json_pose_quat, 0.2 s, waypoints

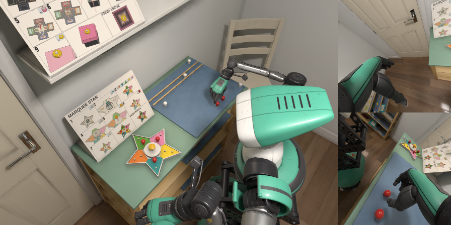R 235 -437 64, 0 0 -100, 51 86 0, 25, tips 15 19 124, 16 74 125, 6 43 74, -10 40 66, -22 39 59. L 382 371 427, 0 0 -100, -99 -16 0, 96, tips 15 12 123, 21 -106 124, 4 -106 125, -13 -107 122, -28 -104 102. Base. Camera 317 569 1158, 13 -61 -78, -98 -20 0
{"right": {"position": [0.235, -0.437, 0.064], "rotation": [0.001, -0.265, -0.964, 0.000], "gripper": 0.025, "thumb": [0.015, 0.019, 0.124], "index": [0.016, 0.074, 0.125], "middle": [0.006, 0.043, 0.074], "ring": [-0.010, 0.040, 0.066], "little": [-0.022, 0.039, 0.059]}, "left": {"position": [0.382, 0.371, 0.427], "rotation": [0.001, 0.763, -0.647, 0.001], "gripper": 0.096, "thumb": [0.015, 0.012, 0.123], "index": [0.021, -0.106, 0.124], "middle": [0.004, -0.106, 0.125], "ring": [-0.013, -0.107, 0.122], "little": [-0.028, -0.104, 0.102]}, "base": [0.000, 0.000, 0.000]}

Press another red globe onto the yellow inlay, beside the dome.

{"right": {"position": [0.235, -0.437, 0.050], "gripper": 0.020, "thumb": [0.015, 0.023, 0.124], "index": [0.015, 0.070, 0.125], "little": [-0.021, 0.039, 0.059]}, "left": {"position": [0.381, 0.371, 0.427]}}
